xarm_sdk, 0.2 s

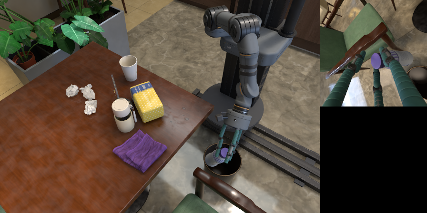R 624 250 663, 69 16 -71, 15 -99 -8, 49. Camera 1153 416 1626, -46 -45 -77, -64 77 -6
arm.set_servo_cartesian([623.7, 249.6, 663.5, -173.3, -44.5, 3.8])
arm.set_gripper_position(327)

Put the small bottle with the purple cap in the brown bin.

arm.set_servo_cartesian([623.7, 249.6, 645.5, -173.3, -44.5, 3.8])
arm.set_gripper_position(303)
